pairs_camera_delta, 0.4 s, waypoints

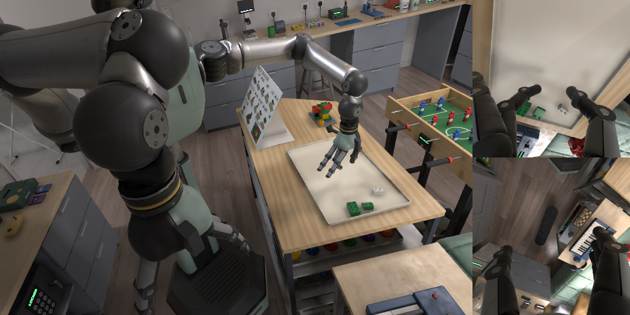R -58 156 391, 17 78 60, 71 -52 47, 126, tips 0 -75 145, 23 74 147, 0 74 147, -23 74 147. L 408 22 1077, 16 79 60, 88 -39 28, 40, tips 0 34 145, 23 -102 129, 0 -24 146, -23 -103 129. Base. Camera 1631, -17 -78 -60

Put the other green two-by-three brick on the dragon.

R: position x=+0 y=+1 z=-1 rotation rx=+0.0 ry=+0.0 rz=-0.1 | L: position x=-5 y=+115 z=-93 rotation rx=+4.3 ry=+18.2 rz=+13.3 grip=-1 thumb thumb_x=+0 thumb_y=-5 thumb_z=+0 index index_x=+0 index_y=-1 index_z=-1 middle middle_x=+0 middle_y=-3 middle_z=+1 ring ring_x=+0 ring_y=+0 ring_z=-1 | base forward=+0 left=+0 turn_left=+0.0
